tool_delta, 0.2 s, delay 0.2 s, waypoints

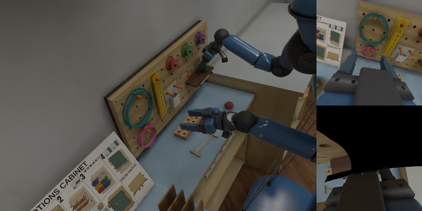R 138 754 1222, -41 86 30, 60 1 80, 50. L 5 661 687, -86 24 45, 47 0 89, 69. Base. Camera 1016, -11 64 76, 99 17 0

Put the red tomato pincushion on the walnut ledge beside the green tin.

R500500500499499500514 L500500500 B500500500
